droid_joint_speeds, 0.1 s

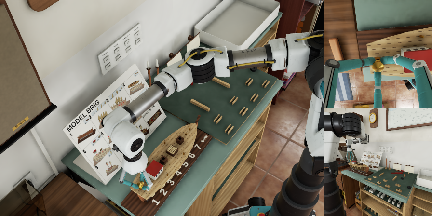R joints 82 5 -87 52 -97 88 26, 621 77 960, -2 -1 -100, -93 -36 2, 12, tips 0 -13 198, 11 5 199, -11 6 199. Torso joints 439. Base. Camera 458 686 2112, 7 -64 -76, -100 -4 -6

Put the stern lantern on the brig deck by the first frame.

[-0.02, 0.00, -0.01, -0.01, -0.01, -0.03, -0.01, 1.00, 0.000, 0.000, 0.000, 0.000, 0.000, 0.000, 0.000, 0.000, 0.000, 0.000, 0.000, 0.000, 0.00]
